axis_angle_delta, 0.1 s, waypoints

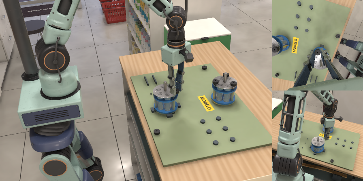R 462 -67 148, 0 0 -100, -87 -49 0, 23. Base. Camera 148 -1032 832, 13 82 -56, 98 -20 -7

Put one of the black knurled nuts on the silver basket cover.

position: -0.5 0.5 0.0; rotation: -0.33 0.89 0.33 0.7; gripper: 1.3
base: 0.0 0.0 0.0
